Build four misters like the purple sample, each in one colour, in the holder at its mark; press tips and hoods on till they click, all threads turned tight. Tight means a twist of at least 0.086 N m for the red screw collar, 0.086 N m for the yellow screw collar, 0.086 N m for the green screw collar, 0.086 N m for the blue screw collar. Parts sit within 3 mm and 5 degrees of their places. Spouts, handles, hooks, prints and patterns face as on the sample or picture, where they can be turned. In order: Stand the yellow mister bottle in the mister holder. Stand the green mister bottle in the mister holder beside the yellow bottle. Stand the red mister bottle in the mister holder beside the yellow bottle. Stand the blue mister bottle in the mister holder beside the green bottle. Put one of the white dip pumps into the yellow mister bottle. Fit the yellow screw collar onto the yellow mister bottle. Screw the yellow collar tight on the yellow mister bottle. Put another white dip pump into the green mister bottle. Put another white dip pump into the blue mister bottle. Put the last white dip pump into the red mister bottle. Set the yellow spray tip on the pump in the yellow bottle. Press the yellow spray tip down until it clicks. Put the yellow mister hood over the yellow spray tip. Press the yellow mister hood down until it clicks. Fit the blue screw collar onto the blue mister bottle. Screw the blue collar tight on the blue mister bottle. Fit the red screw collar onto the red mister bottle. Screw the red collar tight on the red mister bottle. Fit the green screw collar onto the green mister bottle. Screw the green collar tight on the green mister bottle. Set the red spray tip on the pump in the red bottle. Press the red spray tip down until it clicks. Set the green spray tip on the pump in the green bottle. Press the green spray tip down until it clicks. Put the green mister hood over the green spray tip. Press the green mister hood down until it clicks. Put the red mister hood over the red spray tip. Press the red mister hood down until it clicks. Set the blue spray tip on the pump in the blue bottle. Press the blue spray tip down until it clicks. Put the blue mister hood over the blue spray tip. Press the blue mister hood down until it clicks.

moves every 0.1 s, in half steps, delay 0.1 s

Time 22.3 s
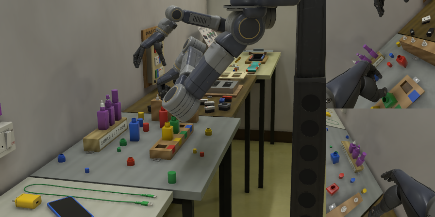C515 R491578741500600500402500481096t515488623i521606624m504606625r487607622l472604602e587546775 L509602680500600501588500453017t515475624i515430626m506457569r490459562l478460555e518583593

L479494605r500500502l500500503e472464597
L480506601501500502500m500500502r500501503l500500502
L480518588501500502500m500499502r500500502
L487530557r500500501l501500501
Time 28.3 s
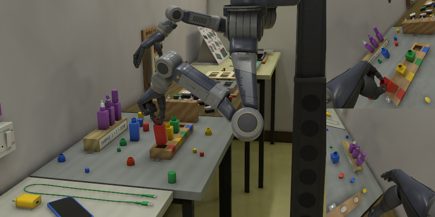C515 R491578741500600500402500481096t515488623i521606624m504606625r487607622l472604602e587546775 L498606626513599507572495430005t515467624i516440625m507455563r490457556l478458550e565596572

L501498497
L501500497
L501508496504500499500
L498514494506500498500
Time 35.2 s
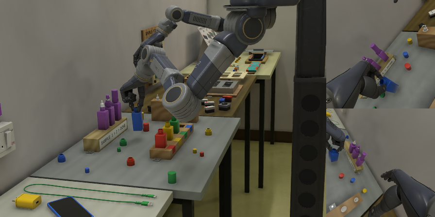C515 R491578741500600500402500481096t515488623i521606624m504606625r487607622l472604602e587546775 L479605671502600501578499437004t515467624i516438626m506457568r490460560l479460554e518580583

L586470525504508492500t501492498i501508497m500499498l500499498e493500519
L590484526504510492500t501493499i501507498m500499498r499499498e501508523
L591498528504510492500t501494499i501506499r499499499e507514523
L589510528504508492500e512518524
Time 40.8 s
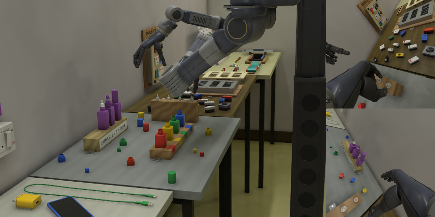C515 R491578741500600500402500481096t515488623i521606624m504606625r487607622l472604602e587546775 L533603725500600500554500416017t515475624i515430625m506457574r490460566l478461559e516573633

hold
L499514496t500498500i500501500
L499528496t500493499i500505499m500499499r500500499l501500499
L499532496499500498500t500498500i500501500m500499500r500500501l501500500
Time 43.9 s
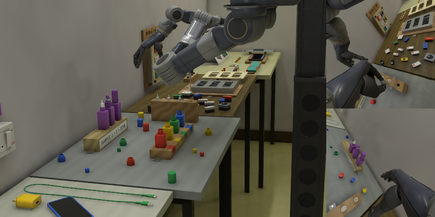C515 R491578741500600500402500481096t515488623i521606624m504606625r487607622l472604602e587546775 L531580719501600500554500416000t515464624i516443625m506456566r491459558l479460553e511564637

L468480401500486500500m500500497r499499499e481516435
L468488399500486500500e486520431
L468494399498486501500m500499498r500499499l500499499e491522425
L468498399498486501500e498524421
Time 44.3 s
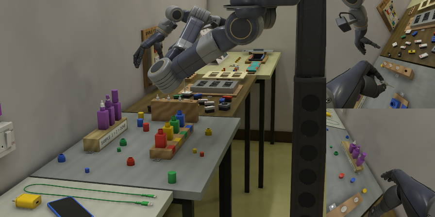C515 R491578741500600500402500481096t515488623i521606624m504606625r487607622l472604602e587546775 L524576698500600501562500422000t515464624i516443625m506456563r490458557l479459552e507567623

L468500399500486500500e502522415
L468502399500488500500r499499499e496504401
L468506399498488501500e489480382
L468510399498486501500e498470370
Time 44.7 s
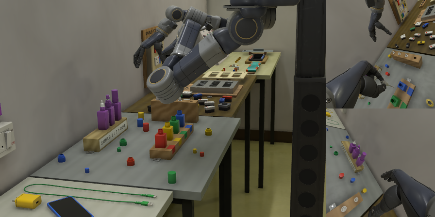C515 R491578741500600500402500481096t515488623i521606624m504606625r487607622l472604602e587546775 L516577676500600501570501429000t515464624i516443625m506455562r490458556l478459551e507571603

L468516401500486500500e527492374
L469520403500486500500e556520386
L471528410498488501500e577534398
L476536424498492501500e588534413
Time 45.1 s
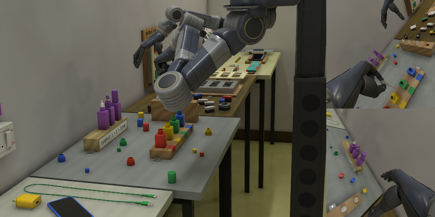C515 R491578741500600500402500481096t515488623i521606624m504606625r487607622l472604602e587546775 L509581655500600501577501436000t515464624i516443625m506455562r490457556l478459551e512570576

L484540450500494500500e575530440
L495538477
L500522494
L500506500
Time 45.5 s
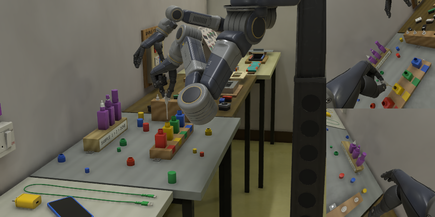C515 R491578741500600500402500481096t515488623i521606624m504606625r487607622l472604602e587546775 L506589646500600501579501439000t515464624i516443625m506455562r490457556l478459551e529577562

hold
hold
L504520499
L504542499
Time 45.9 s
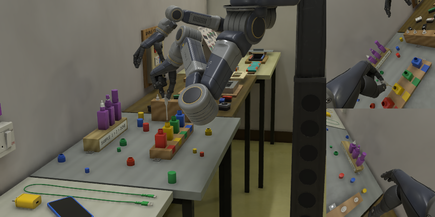C515 R491578741500600500402500481096t515488623i521606624m504606625r487607622l472604602e587546775 L506590646500600500579501439000t515464624i516443625m506455562r490457556l478459551e529577562

L504550499
L502550499
L501550497
L501548497
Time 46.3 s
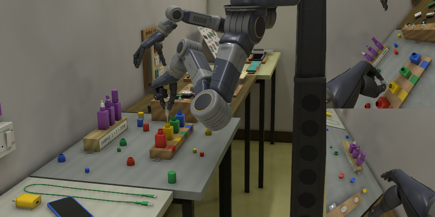C515 R491578741500600500402500481096t515488623i521606624m504606625r487607622l472604602e587546775 L506601647500600500579500439000t515464624i516443625m506455562r490457556l478459551e538581559

L501540497
L502534499
L502524499
L502516499500500500500
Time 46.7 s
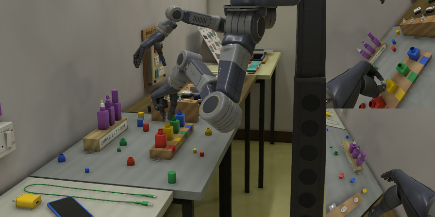C515 R491578741500600500402500481096t515488623i521606624m504606625r487607622l472604602e587546775 L506610646500600500579500439000t515464624i516443625m506455562r490457556l478459551e544582557

hold
hold
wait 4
L503500501
hold
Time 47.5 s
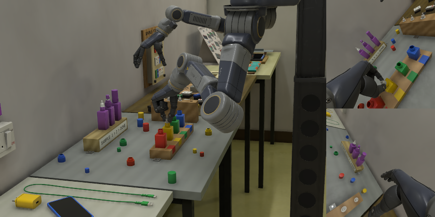C515 R491578741500600500402500481096t515488623i521606624m504606625r487607622l472604602e587546775 L506611646500600500579500439000t515464624i516443625m506455562r490457556l478459551e545582556

hold
hold
L501498497t501494498i501505498
L501492497t499500500i500501500
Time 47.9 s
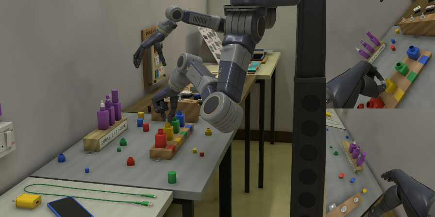C515 R491578741500600500402500481096t515488623i521606624m504606625r487607622l472604602e587546775 L506611647500600500579500439001t515464624i516443625m506455562r490457556l478459551e545582557

L501472497t500502500i500499500
L504452499t500503500i500498500
L502442499t500503500i499496500
L502444499t500506500i499493500m500500502r500501502l500501501e461492515
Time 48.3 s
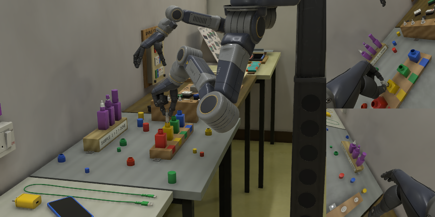C515 R491578741500600500402500481096t515488623i521606624m504606625r487607622l472604602e587546775 L507604647500600500579500439004t515467624i516440626m506455562r490457556l478459551e542582558

L502466499m500503504r501503503l501503503
Lm500500505r500502506l501502505
Lm500502505r500501504
Lm500500507l500500502
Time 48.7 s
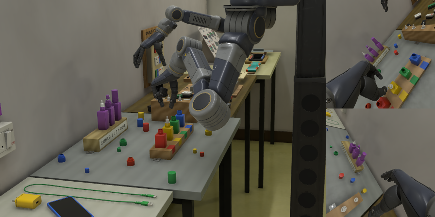C515 R491578741500600500402500481096t515488623i521606624m504606625r487607622l472604602e587546775 L506598647500600500579500439012t515472624i515434626m507456567r490460561l479461555e537581560

Lr500500502l500500502
Lr500500502
Lm500500502r500500502l501500502
Lr500500502l501500502
Lr500500502
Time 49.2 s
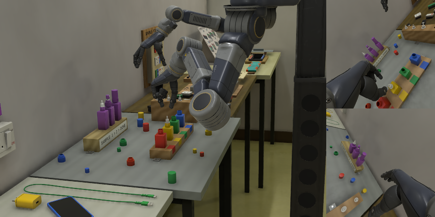C515 R491578741500600500402500481096t515488623i521606624m504606625r487607622l472604602e587546775 L506598647500600500579500439012t515473624i515434626m507457573r490460564l479461558e537581560

Lr500500502l500500501
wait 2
Lt500501500i500498500m499499501
Lt500509502i500488502m499499512
Lt500523502i501477502m498488533
Lt500533499i504469499m498458546
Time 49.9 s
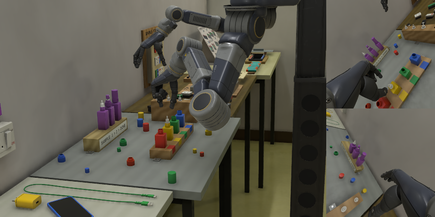C515 R491578741500600500402500481096t515488623i521606624m504606625r487607622l472604602e587546775 L506598647500600500579500439030t515483626i515420628m506456590r490460566l479461559e537581560

Lt500529497i508474497m500446537
Lt500518497m502452515
Lm502474501
hold
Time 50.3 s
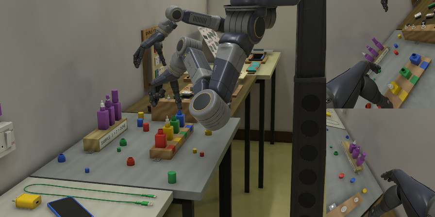C515 R491578741500600500402500481096t515488623i521606624m504606625r487607622l472604602e587546775 L506598647500600500579500439096t515511623i523397625m506400626r490460566l479461559e537581560

hold
hold
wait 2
L518498511t500490501i501505500m500507500
L538496528t500483501i501511500m500513500
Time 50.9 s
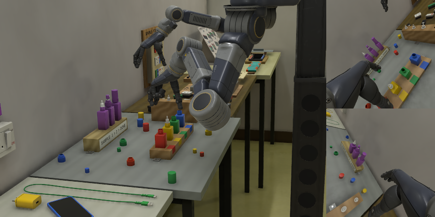C515 R491578741500600500402500481096t515488623i521606624m504606625r487607622l472604602e587546775 L507598647500600500579500439096t515512623i523397625m506394625r490460566l479461559e537581560

L558494544t500485501m500513501
L573496557t500487500i500506498m500513500
L580502560t500486500i500509499m500512500
L580510560t500487500i500513500m500512500e474526596
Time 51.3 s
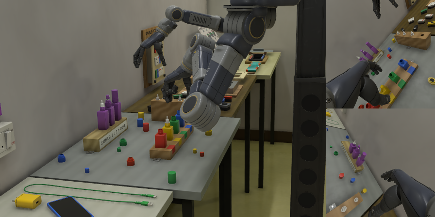C515 R491578741500600500402500481096t515488623i521606624m504606625r487607622l472604602e587546775 L520597657500600500579500439067t515492624i524409625m506411625r490460566l479461559e531585572

L578522561t500489500i500513500m500512500e487524592
L577532557t500498500i500512500m500510500e503524583
L571546553t500498500i500505500m500505500e515520560
L563560545t500502500i500501500m501500500e521518539
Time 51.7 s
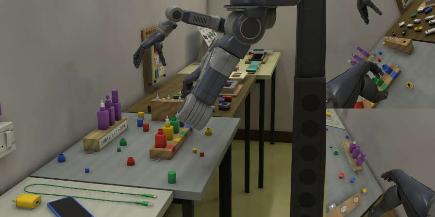C515 R491578741500600500402500481096t515488623i521606624m504606625r487607622l472604602e587546775 L537603671500600500579500439041t515481624i524426625m506426625r490460566l479461559e528591592

L549576535t500496499i500501500m500502499r500500499e518512511
L533584523t500498500i500502500m500502500r500500501e510504493
L518572511499500498500t500497500m500502500r500499500e501498485
L507554502t500499500r500500501
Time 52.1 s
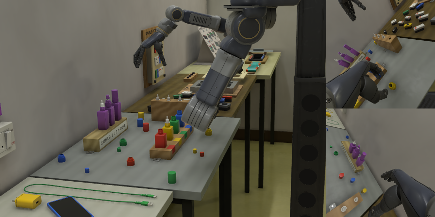C515 R491578741500600500402500481096t515488623i521606624m504606625r487607622l472604602e587546775 L546620678500600500579500439037t515479624i524427625m506428625r490460566l479461559e532594596

L501528497
hold
Lt500501500
hold
hold
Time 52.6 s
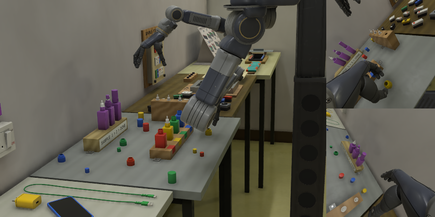C515 R491578741500600500402500481096t515488623i521606624m504606625r487607622l472604602e587546775 L546625678500600499579499439036t515479624i524428625m506428625r490460567l479461559e532593594

hold
L502514499
L500528500503500501500
L499534498
L501532497
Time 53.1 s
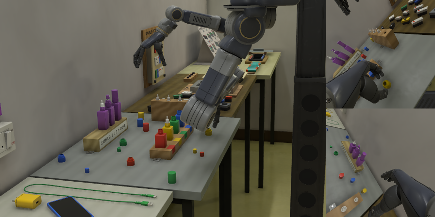C515 R491578741500600500402500481096t515488623i521606624m504606625r487607622l472604602e587546775 L546628678500600500579500439036t515479624i524428625m506428625r490460567l479461559e531593593

L502524499
L501516497
L501506497
hold
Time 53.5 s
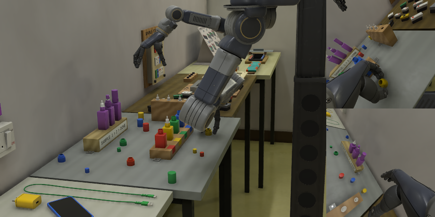C515 R491578741500600500402500481096t515488623i521606624m504606625r487607622l472604602e587546775 L546634678500600500579500439036t515479624i524428625m506428625r490460567l479461559e530592592

hold
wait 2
L502502499t500492500i500508500m500508500
Lt500489500i500511500m500512500
L501502497t500492500i500508500m500507500
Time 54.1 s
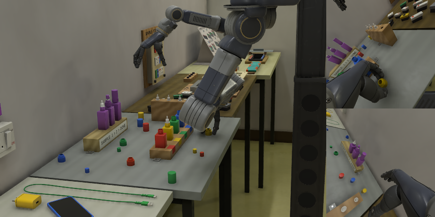C515 R491578741500600500402500481096t515488623i521606624m504606625r487607622l472604602e587546775 L546634678500600500579500439028t515475624i524432625m506432625r490460567l479461559e530592592

Lt500497499i499501499m500501499r500500499
Lt500492498i499501499m500502498r500500497l501499498
L501496497t501488497i499504499m500505498
L499478498t501490497r500500497l501500497
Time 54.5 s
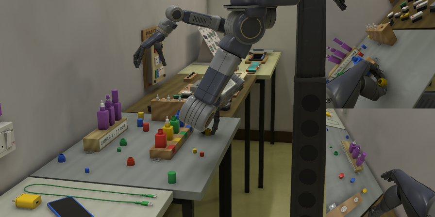C515 R491578741500600500402500481096t515488623i521606624m504606625r487607622l472604602e587546775 L546634678500600500579500439020t515470624i523435625m506435625r490460565l479461558e530592592

L499454498t500490497i499506498m499507498r500500497l500500498
L496428495500494500500t500490497i499507498r500500497l500500498
L488410487500484500500t500493499i500504499m500505499r500500497l500500498
L471410474500472500500t500492498r500500497l501499498
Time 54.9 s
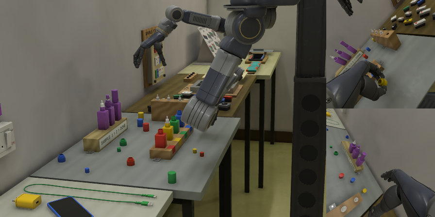C515 R491578741500600500402500481096t515488623i521606624m504606625r487607622l472604602e587546775 L545622678500600500581500442019t516470624i523436625m506436625r490460561l479460555e532593594

L457420463500466500500t500490498i500504499m500505498l500499498e519512521
L454440460500468500500t500489497i499505499r500499497l500499498e506506513
L457460463500472500500m500506498l500499498e502502506
L458466467500474500500t500489497m500506498e541518504
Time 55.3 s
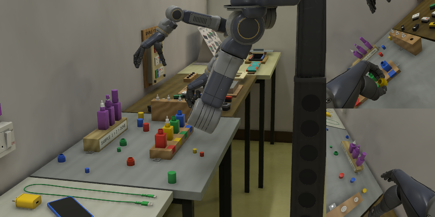C515 R491578741500600500402500481096t515488623i521606624m504606625r487607622l472604602e587546775 L536607670501600501593500462019t515470624i524436625m506436625r490460558l479459552e536596597

L461472469500476500500r500499499l500499499e584532507
L464480465498478501500e587528510
L464482467499480503500e568518514
L462482468501480502500r499499499e554512518
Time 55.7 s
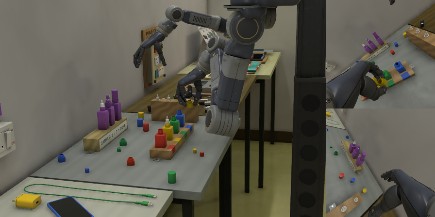C515 R491577741500600500402500481096t515488623i521606624m504606625r487607622l472604602e587546775 L527601663501600500598499479019t515470624i524436625m506436625r490459557l478458551e550601599

L454484462500476500500e542508520
L446488454498472501500e529504520
L440492450499470503500e520502517
L439502448501470502500e515502508
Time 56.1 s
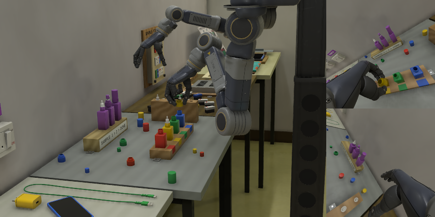C515 R491578741500600500402500481096t515488623i521606624m504606625r487607622l472604602e587546775 L517598655501600500600499497019t515470624i524436625m506436625r490458556l478458551e559603603

L445512453500474500500e514502498
L465524469500486500500e522500489
L487528485
L498518494501498502500
